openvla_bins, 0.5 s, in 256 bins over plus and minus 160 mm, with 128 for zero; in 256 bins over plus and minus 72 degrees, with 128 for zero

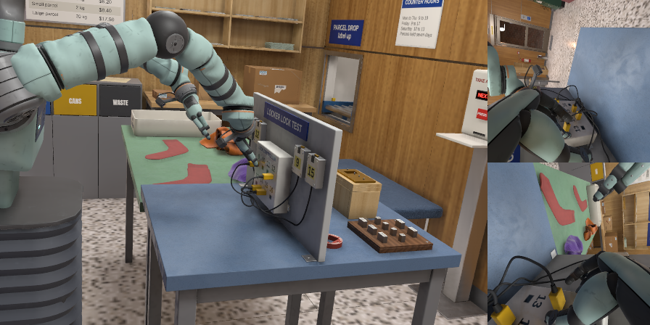R 22 -7 1298, 44 81 39, -32 -27 91, 28, tips 13 11 104, 13 67 105, 6 36 62. L -109 -81 1353, 44 81 38, -28 -27 92, 28, tips 13 -11 104, 13 -67 105, 5 -37 63. Base. Camera 1338, 8 -96 -27

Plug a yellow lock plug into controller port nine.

103 100 80 128 128 128 88 128 128 128 128 128 128 128 128 128 128 128 128 128 128 128 89 128 128 128 128 128 128 128 128 128 128 128 128
